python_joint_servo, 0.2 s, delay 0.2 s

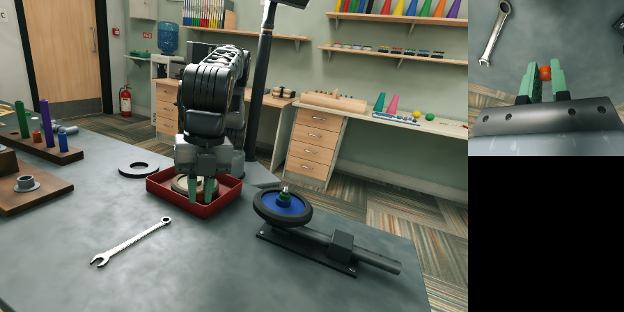R joints 31 31 68 0 81 -20, 513 -274 117, 0 -1 -100, 19 98 -1, 17. Torso joints 286. Base. Camera 905 -418 366, -82 43 -38, 42 90 11
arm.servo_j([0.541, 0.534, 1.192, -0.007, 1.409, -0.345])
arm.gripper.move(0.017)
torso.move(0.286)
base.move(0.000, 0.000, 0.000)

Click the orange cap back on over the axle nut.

arm.servo_j([0.375, 0.423, 1.262, 0.000, 1.450, -0.179])
arm.gripper.move(0.000)
